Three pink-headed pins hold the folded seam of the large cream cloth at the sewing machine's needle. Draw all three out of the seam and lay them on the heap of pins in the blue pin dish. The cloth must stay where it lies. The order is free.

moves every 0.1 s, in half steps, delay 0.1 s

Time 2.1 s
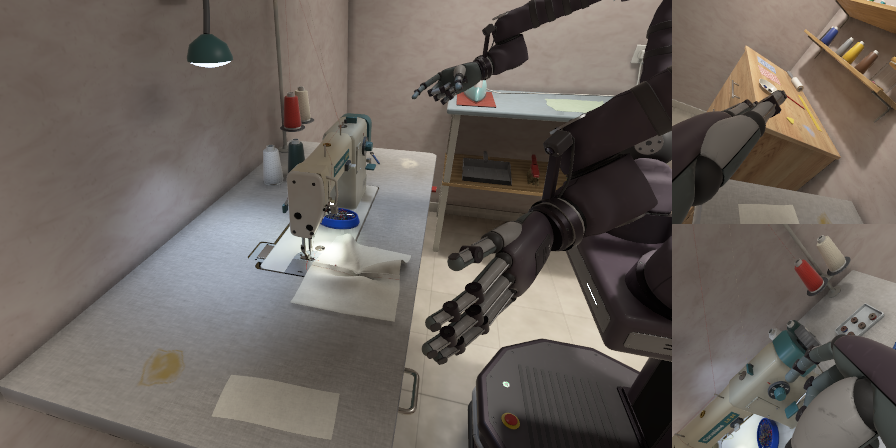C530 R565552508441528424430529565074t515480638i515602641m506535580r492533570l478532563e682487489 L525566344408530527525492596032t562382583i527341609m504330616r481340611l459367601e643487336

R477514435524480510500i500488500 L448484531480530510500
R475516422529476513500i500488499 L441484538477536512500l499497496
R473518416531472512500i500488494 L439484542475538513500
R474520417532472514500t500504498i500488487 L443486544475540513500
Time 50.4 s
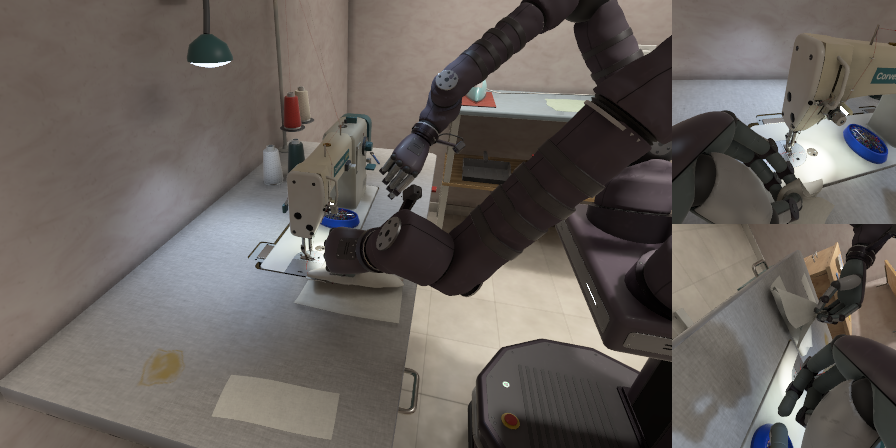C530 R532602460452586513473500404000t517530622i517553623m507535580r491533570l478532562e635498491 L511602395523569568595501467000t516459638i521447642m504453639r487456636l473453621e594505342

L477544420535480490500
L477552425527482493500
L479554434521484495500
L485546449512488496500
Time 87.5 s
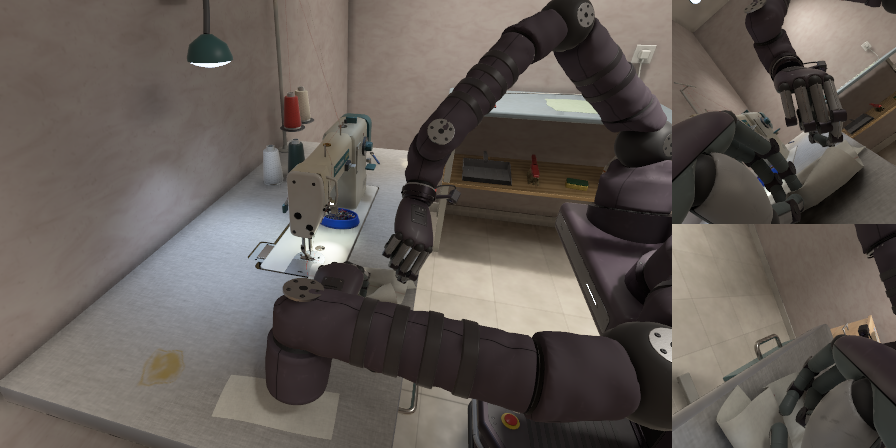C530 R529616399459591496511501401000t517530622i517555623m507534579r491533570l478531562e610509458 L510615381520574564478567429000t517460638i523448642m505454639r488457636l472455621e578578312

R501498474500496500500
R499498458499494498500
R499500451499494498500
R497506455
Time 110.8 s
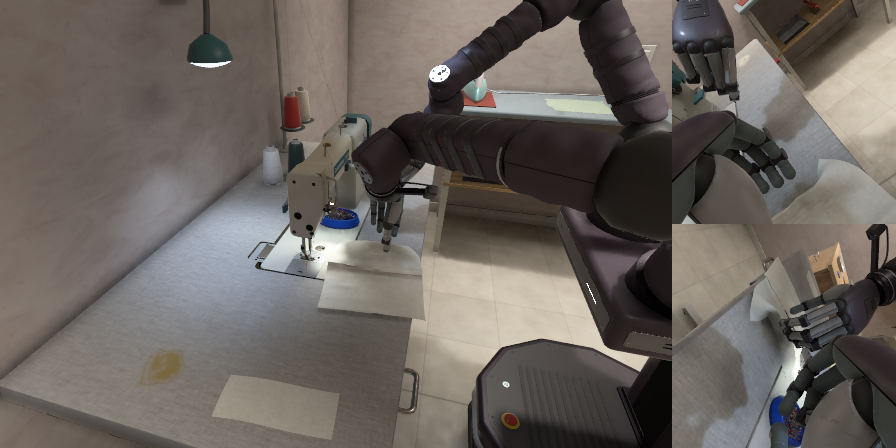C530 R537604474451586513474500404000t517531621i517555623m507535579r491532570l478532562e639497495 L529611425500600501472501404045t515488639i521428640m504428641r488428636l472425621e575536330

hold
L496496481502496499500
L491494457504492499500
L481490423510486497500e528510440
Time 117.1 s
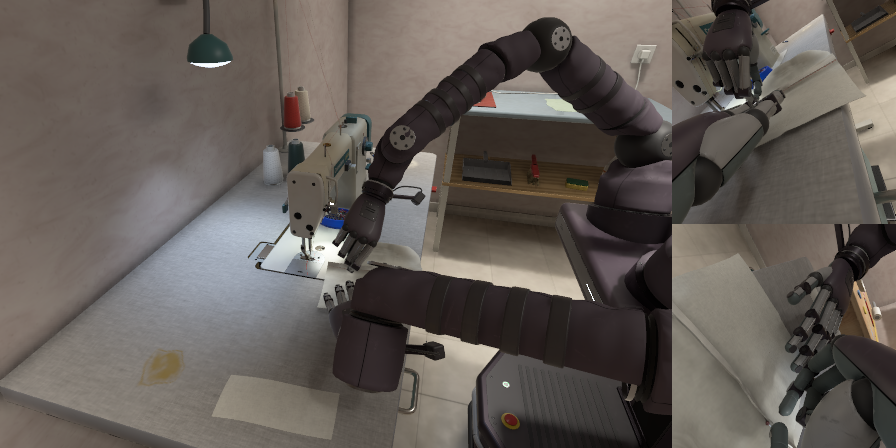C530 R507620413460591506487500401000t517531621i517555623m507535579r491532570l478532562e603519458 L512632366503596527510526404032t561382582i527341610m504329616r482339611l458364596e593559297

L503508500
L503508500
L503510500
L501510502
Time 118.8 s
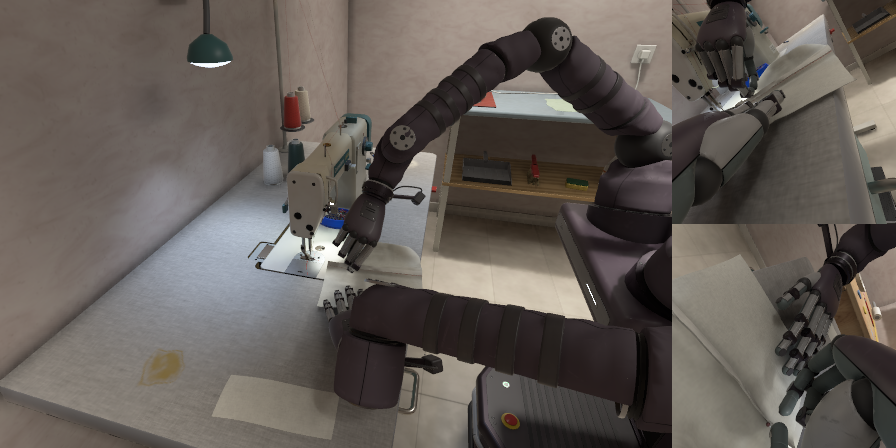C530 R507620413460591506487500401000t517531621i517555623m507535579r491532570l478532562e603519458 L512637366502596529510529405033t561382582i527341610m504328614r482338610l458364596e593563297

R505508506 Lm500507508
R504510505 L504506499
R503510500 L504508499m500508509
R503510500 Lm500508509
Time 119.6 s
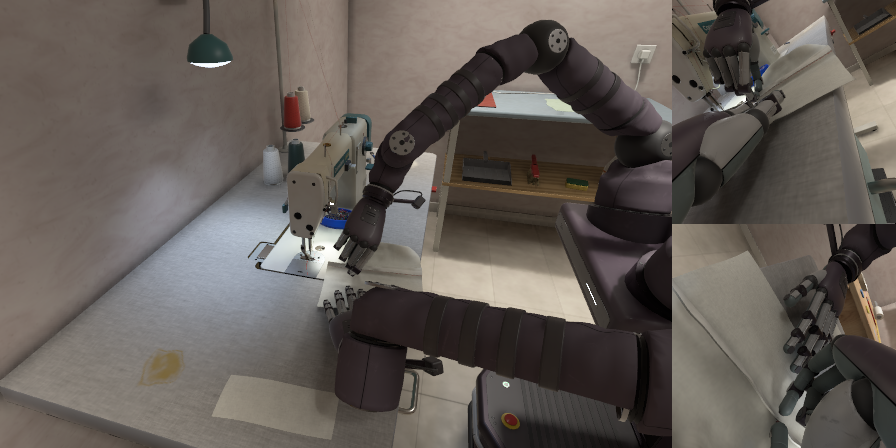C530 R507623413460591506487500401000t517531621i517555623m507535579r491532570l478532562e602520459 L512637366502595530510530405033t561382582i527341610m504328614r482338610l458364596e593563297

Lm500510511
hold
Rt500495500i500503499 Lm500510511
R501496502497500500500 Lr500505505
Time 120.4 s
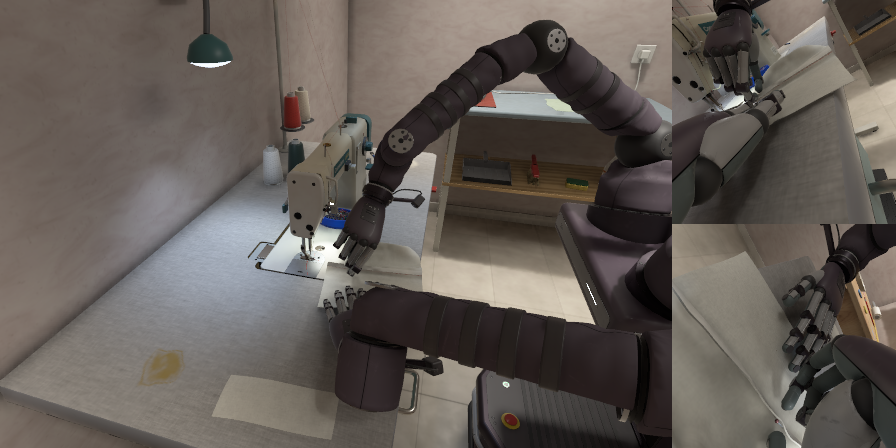C530 R507622414460591505487499401011t516522622i516562623m506535580r491532570l478532562e602520460 L512637366502595530510530405032t561382582i527341610m504329615r482339611l458364596e593563297

R502508503 Lm501511511
R501508502 Lm500511512
hold
Lm500512512
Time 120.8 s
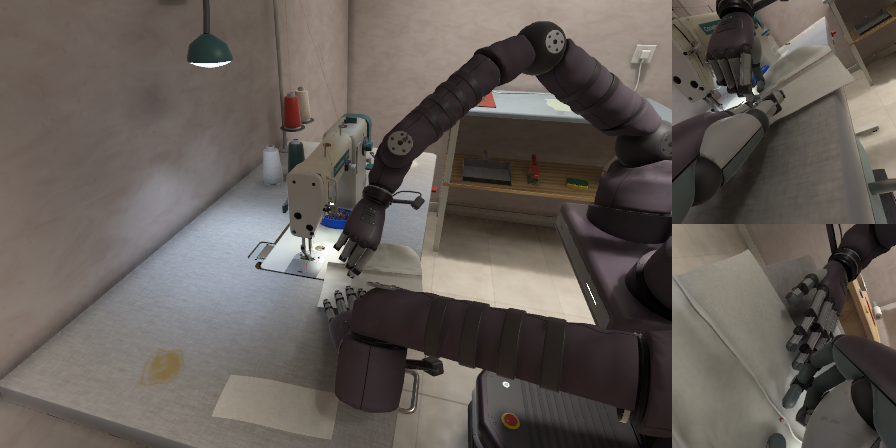C530 R507624414460592505487499401012t516522621i516563623m506535580r491532570l478532562e601521460 L512637366501595531510530405032t561382582i527341610m504329616r482339611l458364596e593563297

hold
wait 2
Lr500503504
R501500502
R501502502
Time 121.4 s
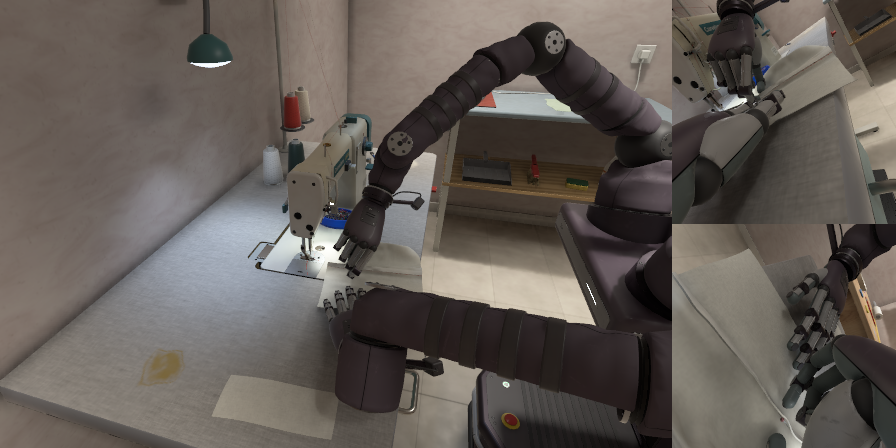C530 R507624414460592505487499401012t516522621i516563623m506535580r491532570l478532562e601521460 L512637366501595531510531405032t561382582i527341610m504329616r482339612l458364596e593563297

R501504502
R503504500
R503504500 Lr500504503
R503504500
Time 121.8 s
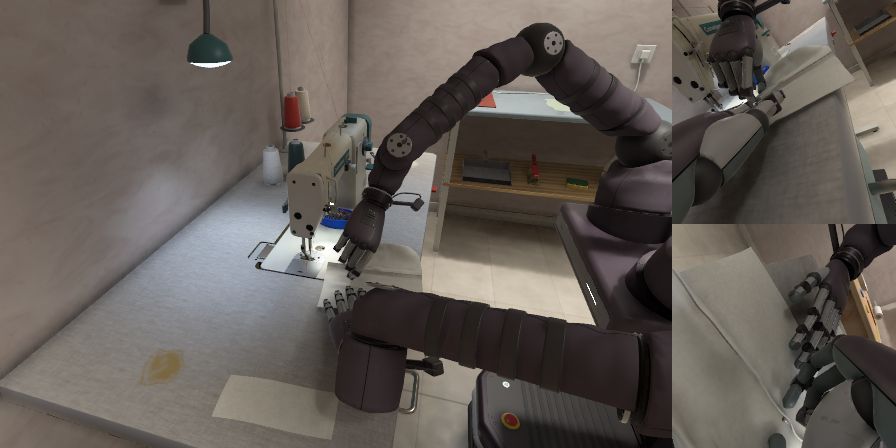C530 R507625414460592505487499401012t515522621i516563623m506535580r491532570l478532562e601521460 L512637366501595531510531405032t561382582i527341610m504329616r482339612l458364596e593563297

R501506502 Lm500512512
R501498502 Lr500503503
Lr500502503
Ri500500501
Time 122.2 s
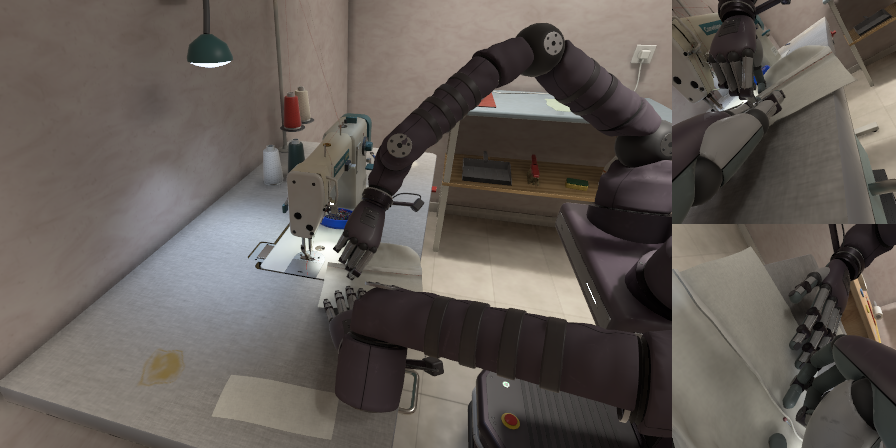C530 R507625414460592505487499401012t515522621i516563622m506535580r491532570l478532562e601522460 L512636366502595531510530405032t561382582i527341610m504329616r482340611l458364596e593563297

hold
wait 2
R502498503 Lr500502502
R504498505
R504498509
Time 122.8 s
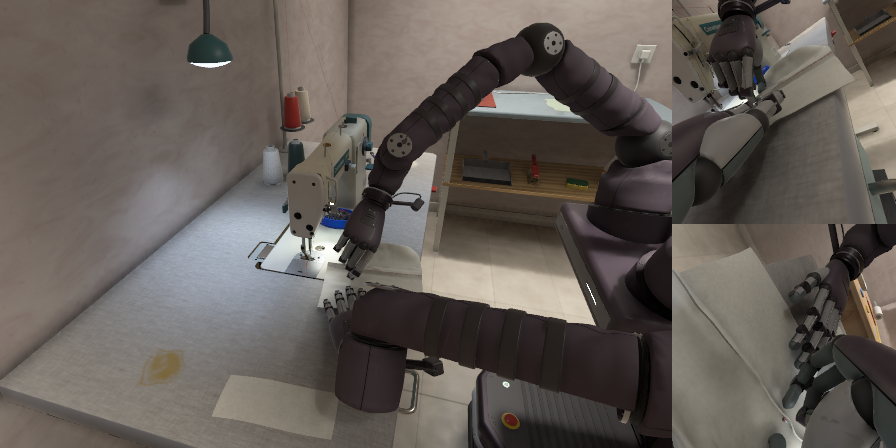C530 R507625414460592505487499401012t515522621i516563623m506535580r491532570l478532562e601521461 L512637366502595531510531405032t561382582i527341610m504329616r482339611l458364596e593564297

R504498512
R502498513i500499500
R502498513 Lm500513513
R502498513
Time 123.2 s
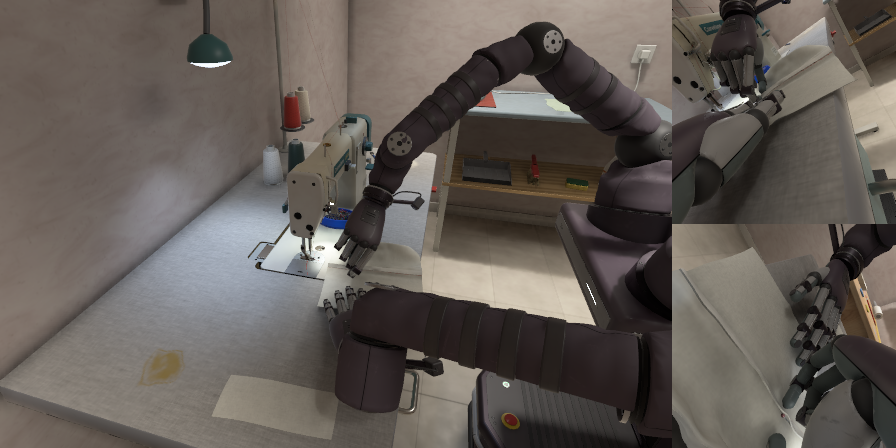C530 R508625416460592505487499401012t516521621i516563623m506535580r491532570l478532562e601521462 L512637366502595531510530405032t561382582i527341610m504329616r482339611l458364596e593564297

R503498510
hold
R502500503
hold
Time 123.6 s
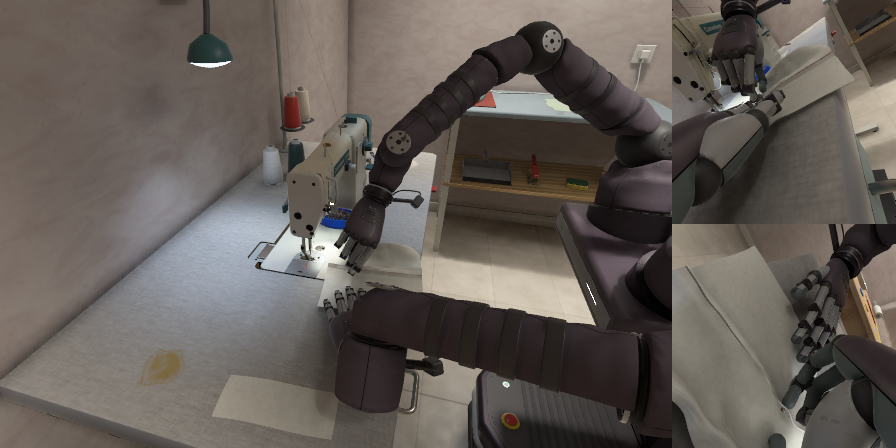C530 R508624417460592505487499401012t516521621i516562623m506535580r491532570l478532562e601521463 L512637366502595531510530405032t561382582i527341610m504329616r482339611l458364596e593564297

Ri500500499 Lr499501502
hold
hold
Lr500501501
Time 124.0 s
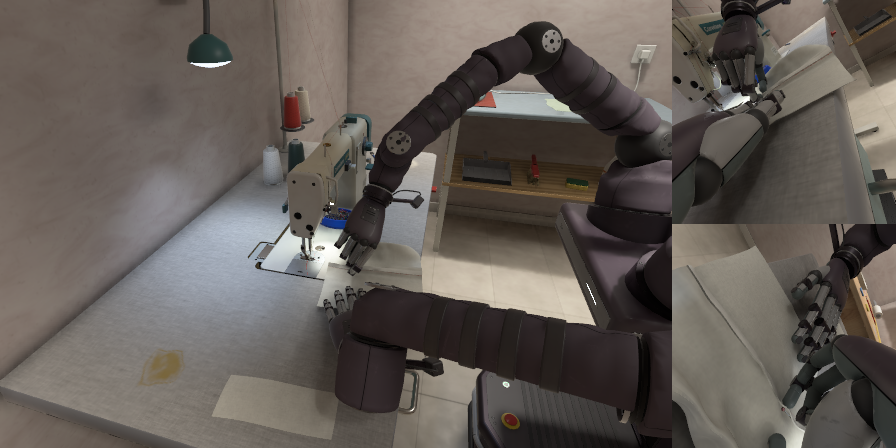C530 R508625417460592505487499401012t515522621i516562622m506535580r491532570l478532562e601521463 L512637366502595531510530405032t561382582i527341610m504329616r481338611l458364596e593563297

Lr500502501
R502498503
R502498506 Lm500514514
R503498508 Lr500501501
R503498508
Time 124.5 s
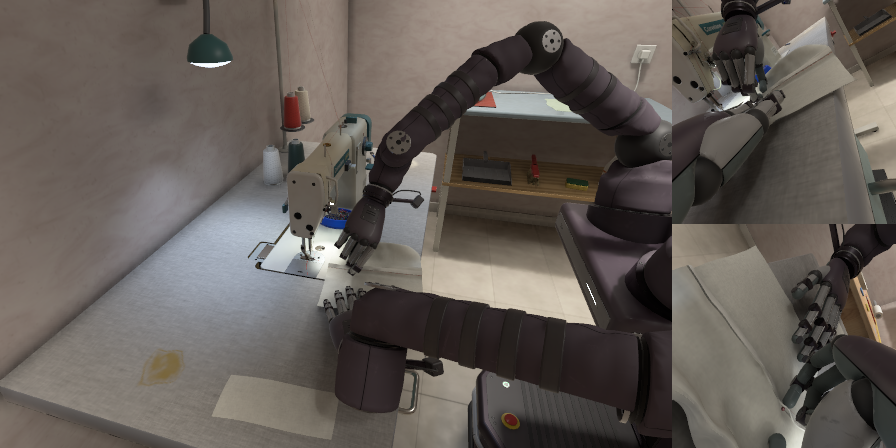C530 R508625417460592505487499401012t515521621i516563622m506535580r491532570l478532562e601521463 L512637366502595531510530405032t561382582i527341610m504329616r481339611l458364596e593563297

R502498506i500500501
hold
R502498503
hold
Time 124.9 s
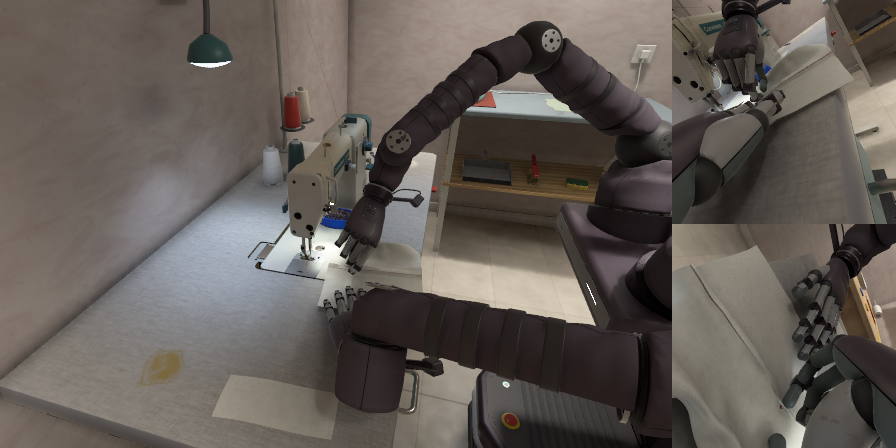C530 R508625418460592505487499401013t515521621i516563623m506535580r491532570l478532562e602521464 L512637366502595531510530405032t561382582i527341610m504329616r481339611l458364596e593564297

Ri500499500
Lm500515514
hold
Lm500515515r501501501
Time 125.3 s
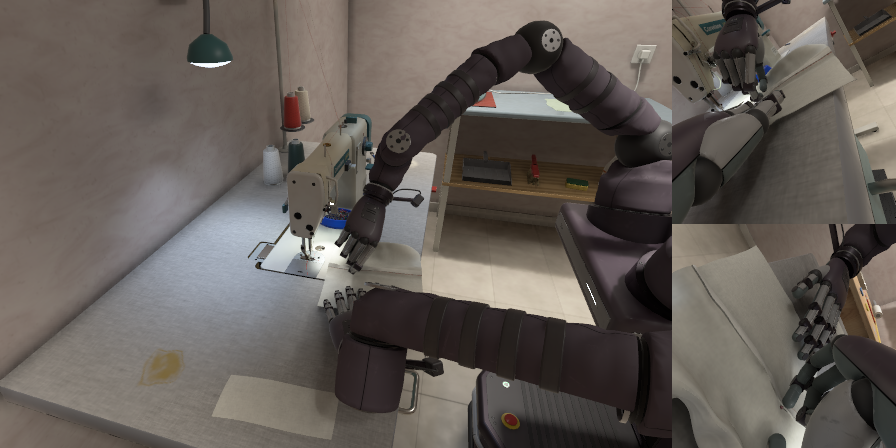C530 R508624418460592505487499401013t515521621i516563623m506535580r491532570l478532562e602521464 L512637366502595531510530405032t561382582i527341610m504329616r481339611l458364596e593564297

hold
hold
R500500500t500502500i500498499 Lr500500501
R502500499t501504499i501495498m500500497r500501497l500500498
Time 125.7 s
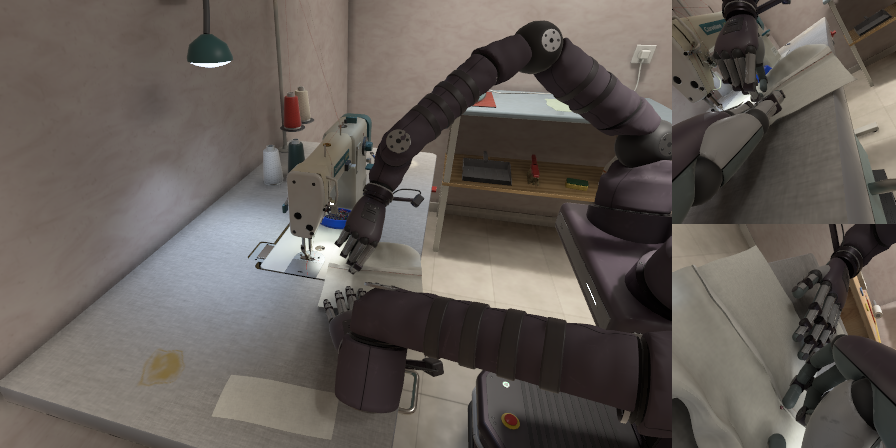C530 R508625418460592505487499401013t515521621i516563623m506535580r491532570l478532562e602521464 L512637366502595531510530405032t561382582i527341610m504329616r482339611l458364596e593564297

R500500497t500501500i500499499m500499500r501500500l500500501
R502498496t500502499i500497499m500500499r500500499l500500499
R502498496t500503501i500496501m500500502r500499502l500500501 Lm500516515r499501500
R502498496
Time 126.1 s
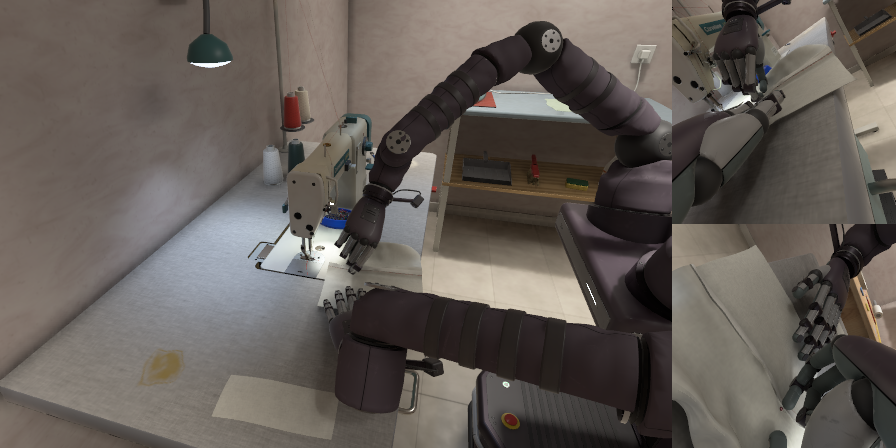C530 R508625418460592505487499401008t516524621i516560622m506535579r491532569l478532562e601521464 L512637366502595531510531405032t561382582i527341610m504329616r482339611l458364596e593564297

R502498496t501503501i501496501r500500501
R502500496t501503500i501495500
Lr500499500
Rt500499500i500499500
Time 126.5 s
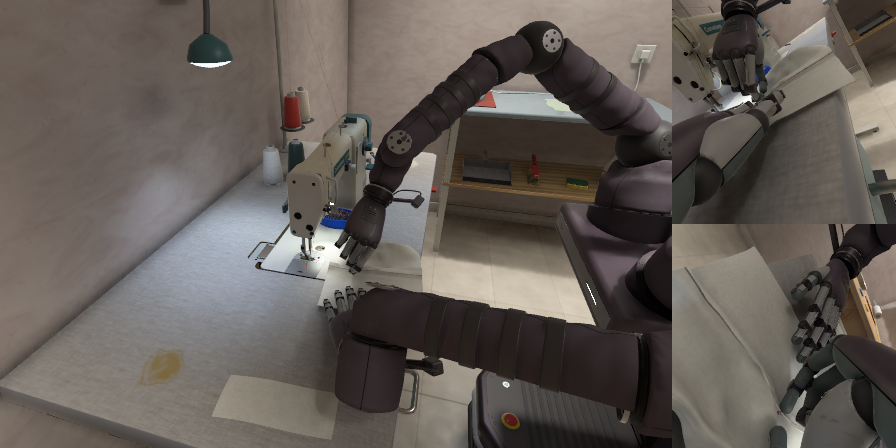C530 R508624417460592505487499401002t517528622i517556623m507535580r491532570l478532562e602521463 L512636366502595531510531405032t561382582i527341610m504329616r482339611l458364596e593564297

Rt500500499i500497498m500500499r500500499
Rt500503498i501495497m500500496r500500496l500500497
R501500502t500505498i501494497
Rm500500496r500500496l500500497
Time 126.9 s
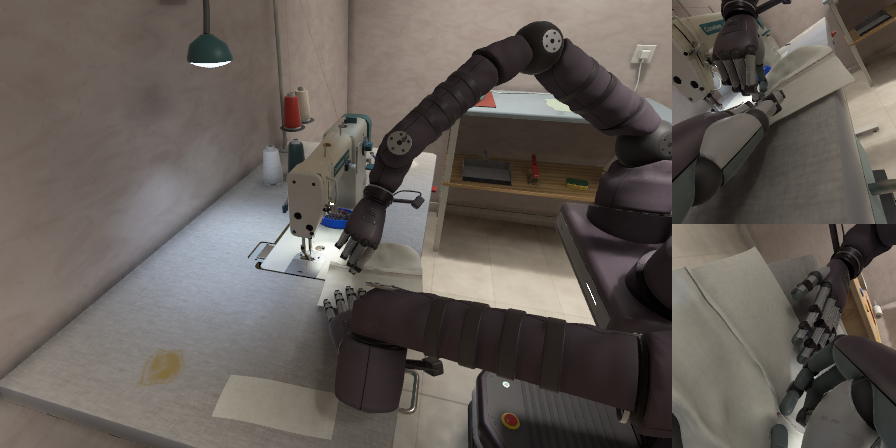C530 R508625417460592505487499401000t517530620i517554622m507535577r491532568l478532561e601521463 L512637366502595531510531405032t561382582i527341610m504329616r481338611l458364596e593564297

Rt500499501i500500501m500500503r500500503l500500502
Ri499502501l500500503
Ri499501501m500500503
R503498500t500500501m500501502
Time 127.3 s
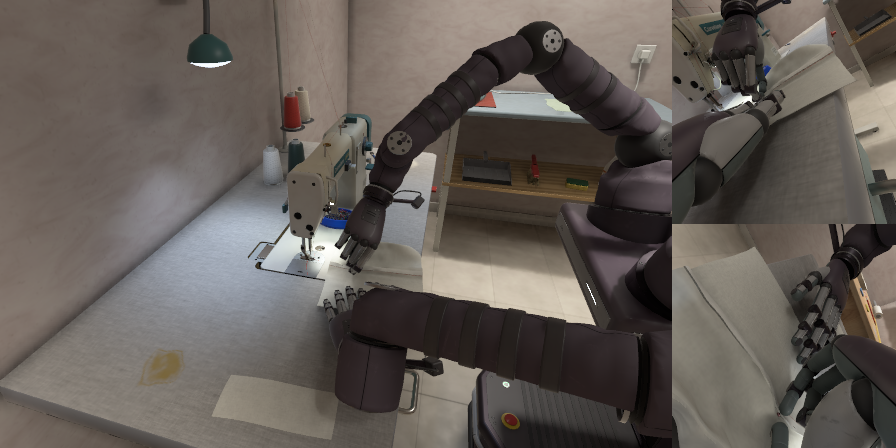C530 R508625417460592505487499401000t517530621i517555623m507534579r491532569l478532562e601521463 L512637366502595531510530405032t561382582i527341610m504329616r481338611l458364596e593563297

R502498499 Lm500516515
hold
Ri500498500
hold
Rt501504500i501495500
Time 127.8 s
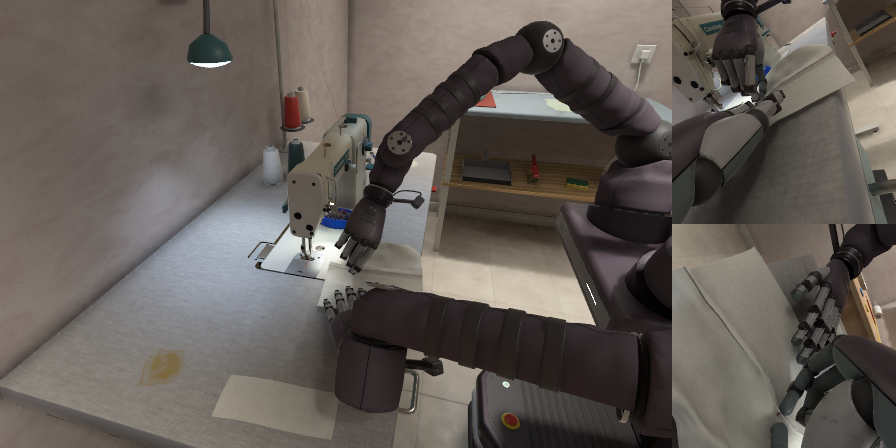C530 R508624417460592505487499401000t517531622i517555623m507535580r491532570l478532562e601521463 L512636366502595531510531405032t561382582i527341610m504329616r481338611l458364596e593564297

R503500500i501495500
R503500500i501495500
R504502499t500502500i500494499
R504502499i500499499
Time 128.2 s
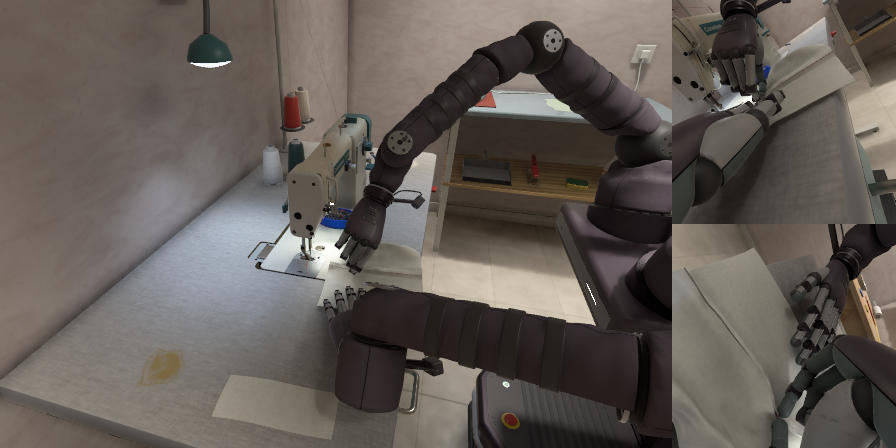C530 R508624416460591505487499401000t517534622i517552624m507535580r491532570l478532562e602521462 L512637366502595531510531405032t561382582i527341610m504329616r481338611l458364596e593564297

Rt500502500
R503502498t500503500
hold
Rt500498500
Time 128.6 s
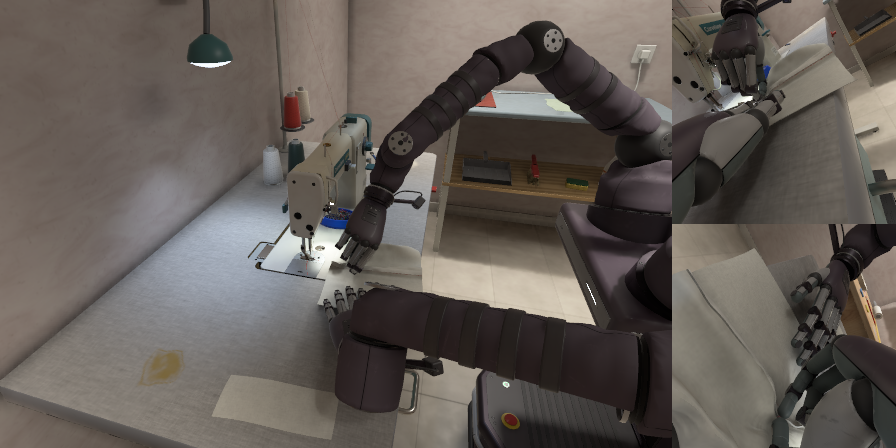C530 R508624416460592505487499401000t517535622i517551623m507535580r491532570l478532562e602521462 L512636366502595531510531405032t561382582i527341610m504329616r481338611l458364596e593564297

R502500499t500500499i500497499m500500499r500500499l500500499
Rt501503498i501495498m500500496r500500496l500500497
Rt501504498i501495498
Rt501502499i501498499m500500496r500500496l500500497 Lm500516516
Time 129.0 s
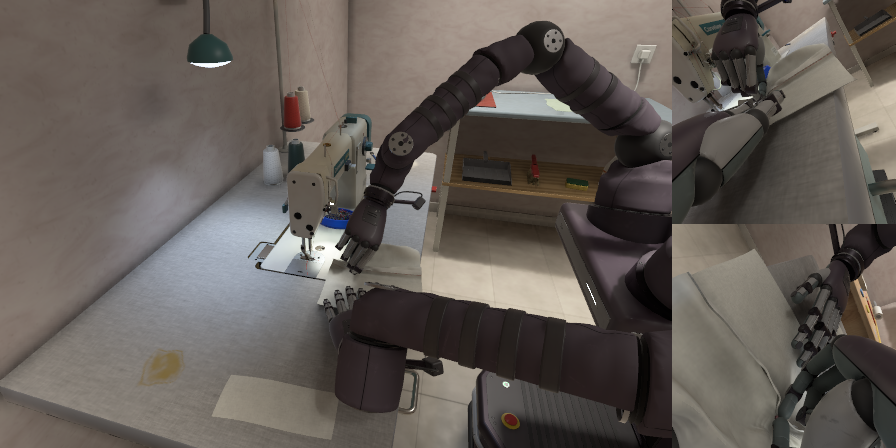C530 R508625415460592505487499401000t517536621i517549622m507535578r491532568l478532561e601521462 L512637366502595531510531405032t561382582i527341610m504329616r481338611l458364596e593564297

Ri500499500m500500496r500501496l500501497
Rt500501500m500500496l500501497
Rm500500497r500501498
Rl500501499 Lm500516515
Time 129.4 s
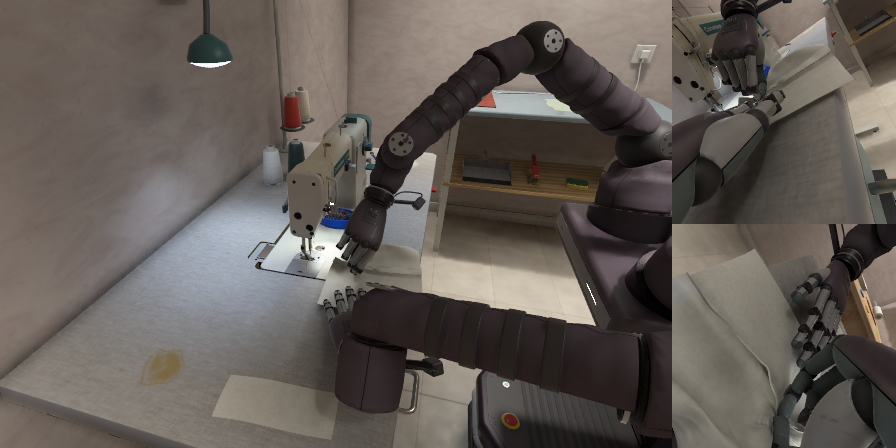C530 R508625415460592505487499401000t517536621i518548622m507535573r491533563l478533557e601521462 L512637366502595531510531405032t561382582i527341610m504329616r481338611l458364596e593564297

Rr500501500
hold
Lm500516515
hold
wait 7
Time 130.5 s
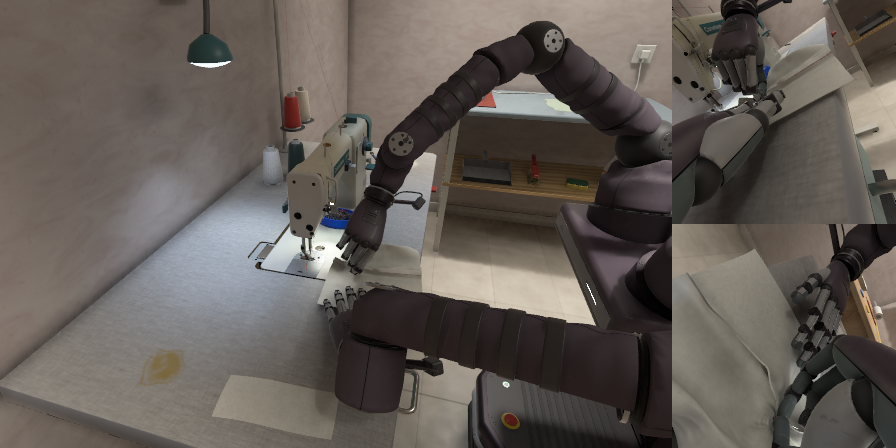C530 R508625415460592505487499401000t517536621i518548622m507535572r491534563l478534556e602521462 L512636366502595531510531405032t561382582i527341610m504329616r481338611l458364596e593564297

Lm500517515
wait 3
Lm500517516
Rt500499500i499500500m500500502r500499502l500499502
Rt500497500i499503500m500500505r500498505l500498504
Rt499494501i499505501m500500506r500499506l500499506
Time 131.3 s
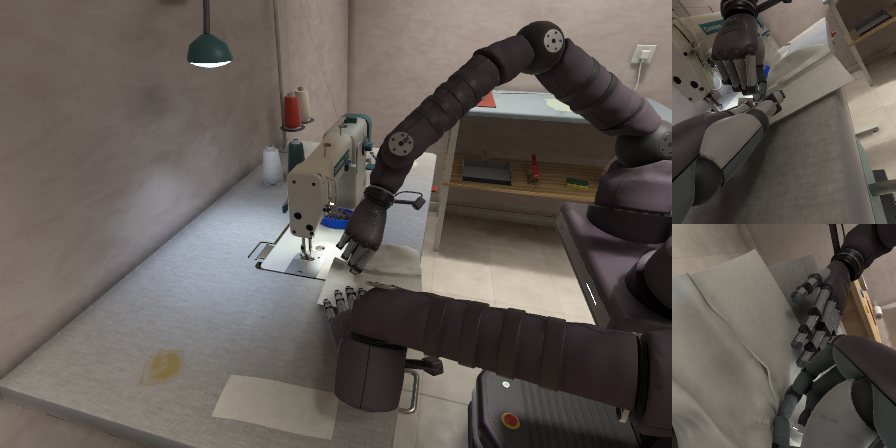C530 R508625415460592505487499401000t517536621i517549622m507535573r491534564l478533557e602521462 L512636366502595531510530405032t561382582i527341610m504329616r481338611l458364596e593563297

Ri499505501m499500506r500499505l500499505
Rm499500503 Lm500517517
Rt500494501i499505501m500500502
Rt500494501i499505501m500500501
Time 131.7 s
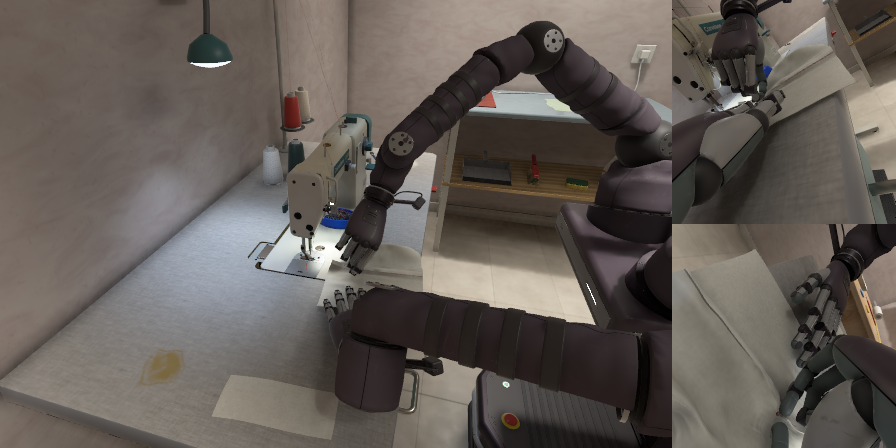C530 R508624415460592505487499401000t516531622i517554623m506535579r491532570l478532563e602521462 L512636366502595531510530405032t561382582i527341610m504329616r481338611l458364596e593563297

Rt500494500i499505500
Lm500517516
Rt500495499i499505500
R501498502
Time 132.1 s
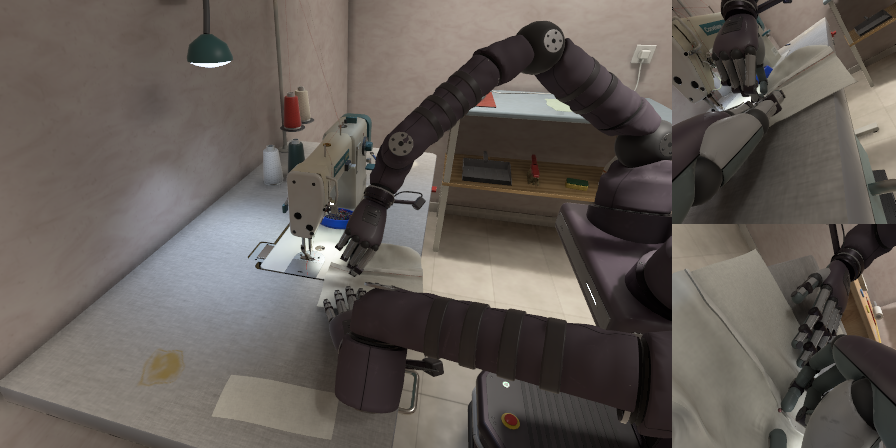C530 R508625415460592505487499401007t516525622i516559623m507535580r491532570l478532563e602521462 L512636366502595531510531405032t561382582i527341610m504329616r481338611l458364596e593564297

R501496502t500498500
hold
Rt500503500i501497499m500500499r500500499l500500499
Rt500505499i501494498m500500496r500500496l500500497
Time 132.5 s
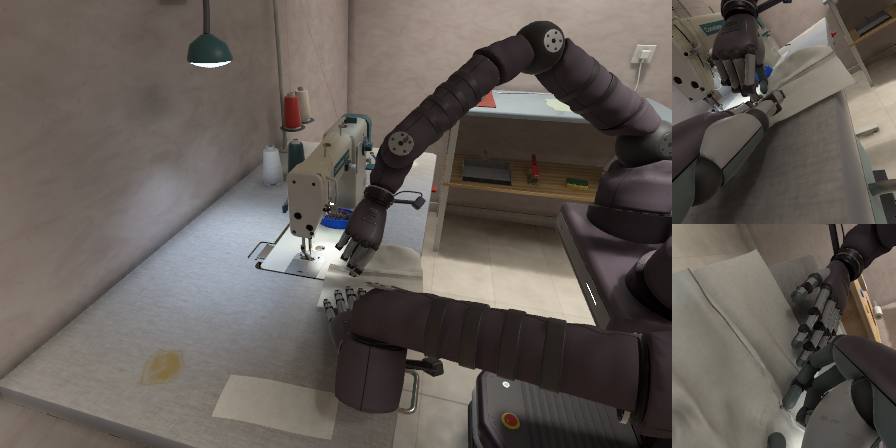C530 R508624415460592505487499401011t516522621i516562623m507535580r491532570l478532563e602521462 L512636366502595531510531405032t561382582i527341610m504329616r481338611l458364596e593564297

R503496500t500505499i501493498 Lm500517515
Rt500504499m500500496r500500496l500500497
Rt500498501i499502501m500500503r500500504l500500502
Rm500500503 L503508498
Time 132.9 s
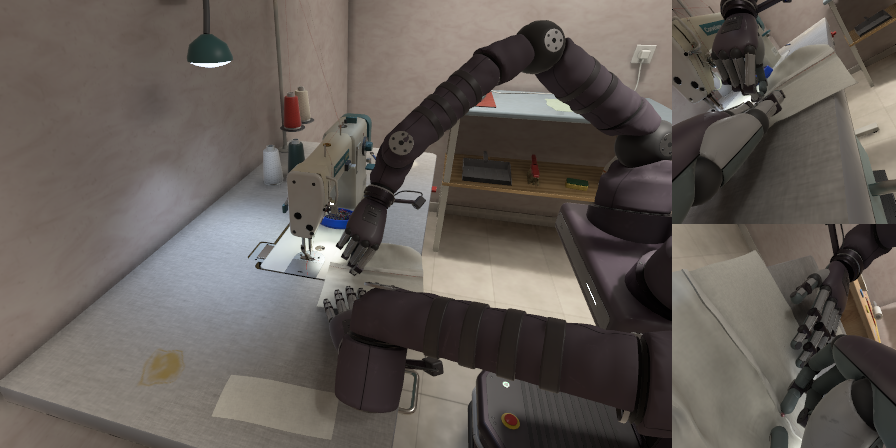C530 R508624415460592505487499401002t516528620i517556621m507535575r491532565l478532560e602520462 L512636366502595531510531405032t561382582i527341610m504330616r481338611l458364596e593564297

hold
R501498502m500500502
R501496502
R501494502
R500488500
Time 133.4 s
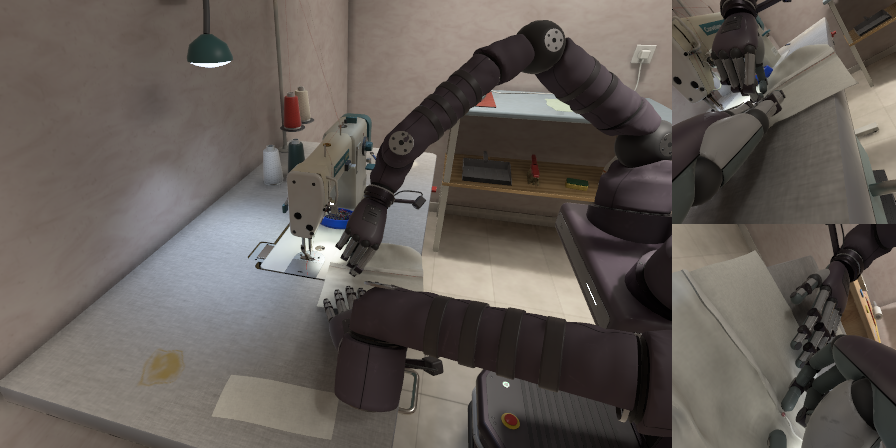C530 R508624415460592505487499401007t516524622i516559622m507534579r491532570l478532562e602520462 L512636366502595531510530405031t561382582i527341610m504330616r481338611l458364596e593563297

R502482499
R502480496t500501500i500499500
R501478494t500504499i500497499m500501498r500500498l500500499 Lm500516516
R501482492t501505500i501495500m500501501r500500499l500500501
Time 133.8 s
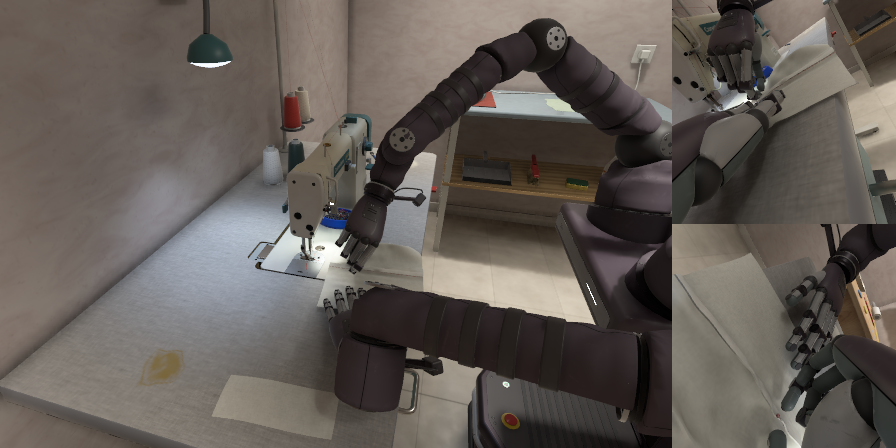C530 R508622415460592505487499401007t516525622i516560623m507534579r491532570l478532562e602519462 L512636366502595531510530405031t561382582i527341610m504330616r481338611l458364596e593563297

R499484491r500500501
Ri500496501m500500502r500500501l500500501
R500494497t500501500 Lm500516515
Rt499498499i500499499l500500499
